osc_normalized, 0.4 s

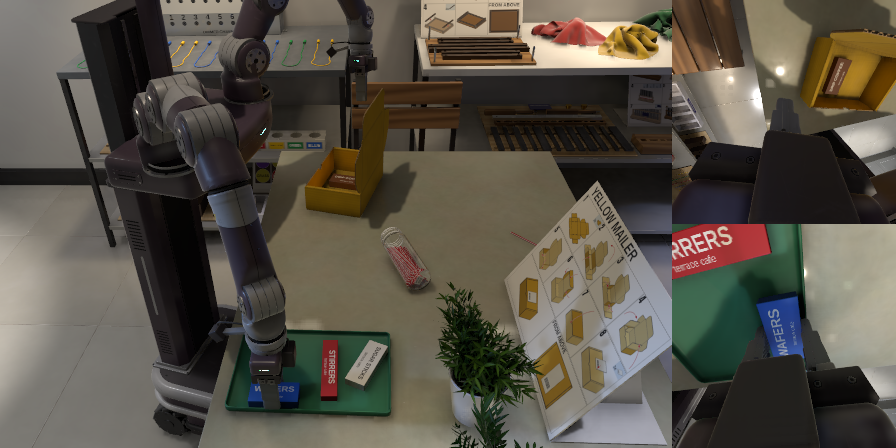R 404 -505 776, 0 0 -100, 27 -96 1, 43. L 291 463 941, 8 -24 -97, 1 -97 25, 0. Base. Camera 757 -1139 1628, -27 78 -57, 95 31 -3

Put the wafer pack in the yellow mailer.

[0.000, -0.002, 0.064, 0.013, -0.004, 0.000, 0.30, 0.000, 0.000, 0.000, 0.000, 0.000, 0.000, 1.00, 0.000, 0.000, 0.000]
